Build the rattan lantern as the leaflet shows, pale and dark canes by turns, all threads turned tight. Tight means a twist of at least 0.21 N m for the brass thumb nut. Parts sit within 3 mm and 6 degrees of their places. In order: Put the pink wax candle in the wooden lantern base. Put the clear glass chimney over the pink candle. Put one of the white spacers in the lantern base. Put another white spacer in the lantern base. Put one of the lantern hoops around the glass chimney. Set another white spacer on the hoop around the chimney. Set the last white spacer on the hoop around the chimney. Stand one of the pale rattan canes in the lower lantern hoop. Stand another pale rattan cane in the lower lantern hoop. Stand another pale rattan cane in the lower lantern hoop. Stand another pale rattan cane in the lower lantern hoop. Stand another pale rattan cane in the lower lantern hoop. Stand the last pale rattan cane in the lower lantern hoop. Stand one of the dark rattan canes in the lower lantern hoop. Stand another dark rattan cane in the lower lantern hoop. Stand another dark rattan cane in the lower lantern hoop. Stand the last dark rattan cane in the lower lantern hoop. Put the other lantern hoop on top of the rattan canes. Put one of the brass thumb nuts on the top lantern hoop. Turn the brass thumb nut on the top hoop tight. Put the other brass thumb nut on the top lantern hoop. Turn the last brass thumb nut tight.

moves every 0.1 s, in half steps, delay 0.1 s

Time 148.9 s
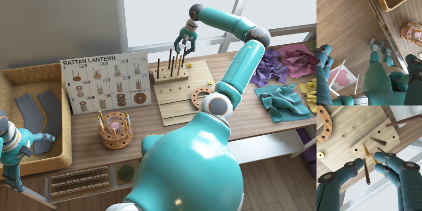C559 R543733471483599496407486535018t500482646i512517647m488517647e602664420 L423668302500600500540500592126t500575645i512426647m488426647e420645235

hold
R500516500500502500500
R500530500
R500534500
R500528500
R500516500
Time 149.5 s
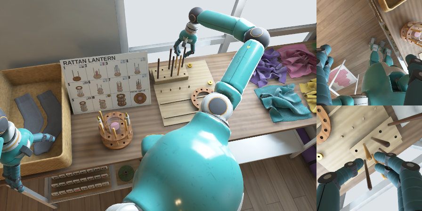C559 R543738471484599496408486536018t500482646i512517647m488517647e601664421 L423668302500600500540500592126t500575645i512426647m488426647e420645235

hold
hold
hold
Rt500505501i500496501
hold
Rt500506500i500496500
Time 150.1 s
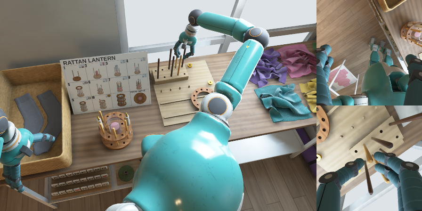C559 R543740472483599496408486536015t500484646i512515647m488517647e601664421 L423668302500600500540500592126t500575645i512426647m488426647e420645235

Rt500506499i500495499
Ri500495499
hold
Rt500503499i500495499
Rt500504498i500494499
